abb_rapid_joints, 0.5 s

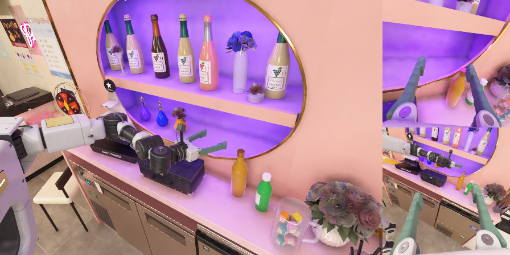R joints 21 69 32 123 -59 38 -119, 421 -331 413, 40 89 -21, 87 -31 38, 124. L joints 92 22 -80 89 -8 -92 -87, 784 208 321, 88 44 -16, 44 -90 0, 103. Torso joints 572. Camera 583 -468 843, 14 83 -55, 98 -21 -7
T_ROB_R: MoveAbsJ [20.9,68.6,32.4,123.3,-59.4,37.7,-119.4], vmax, fine, tool0;
T_ROB_R: g_MoveTo 124.0;
T_ROB_L: MoveAbsJ [91.9,22.4,-80.3,88.7,-8.1,-92.3,-87.0], vmax, fine, tool0;
T_ROB_L: g_MoveTo 103.5;
Set_torso [571.9];

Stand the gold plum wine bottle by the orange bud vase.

T_ROB_R: MoveAbsJ [20.9,68.6,32.4,123.2,-59.4,37.7,-119.5], vmax, fine, tool0;
T_ROB_L: MoveAbsJ [89.1,13.1,-91.7,77.4,-5.2,-89.9,-77.6], vmax, fine, tool0;
